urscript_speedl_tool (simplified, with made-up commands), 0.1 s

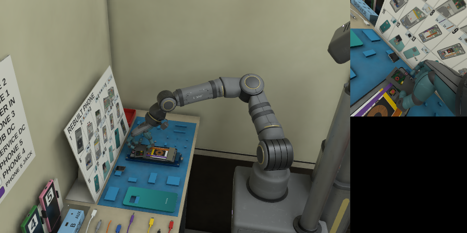R -107 892 1063, 5 98 -19, -100 5 -3, 31, tips 13 9 91, 13 69 92, 6 37 62. Base. Camera 928, 2 57 82, 100 -3 0

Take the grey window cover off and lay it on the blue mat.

speedl(in_tool([-0.003, 0.001, 0.023, 0.00, 0.00, 0.00]), a=5)
rq_move(158)
set_thumb([0.000, 0.000, 0.000])
set_index([0.000, 0.000, 0.000])
set_middle([0.000, 0.000, 0.000])
set_base([0.000, 0.000, 0.00])
